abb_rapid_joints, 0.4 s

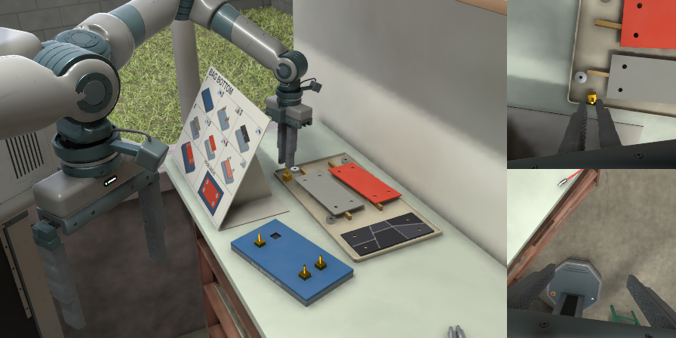R joints 119 30 -102 112 -66 84 -102, 512 -102 352, 0 0 -100, 0 -100 0, 128. L joints 70 108 -99 105 94 -64 69, 260 690 65, -3 -8 -100, 97 -26 -1, 16. Torso joints 738. Camera 969 -434 809, -51 70 -50, 82 56 -5
T_ROB_R: MoveAbsJ [119.0,30.2,-101.9,112.3,-65.7,83.9,-101.8], vmax, fine, tool0;
T_ROB_R: g_MoveTo 128.0;
T_ROB_L: MoveAbsJ [70.3,108.4,-98.6,104.8,93.9,-63.7,69.1], vmax, fine, tool0;
T_ROB_L: g_MoveTo 16.5;
Set_torso [737.6];

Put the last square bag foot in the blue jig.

T_ROB_L: MoveAbsJ [69.3,106.5,-101.6,103.1,94.1,-59.7,67.7], vmax, fine, tool0;
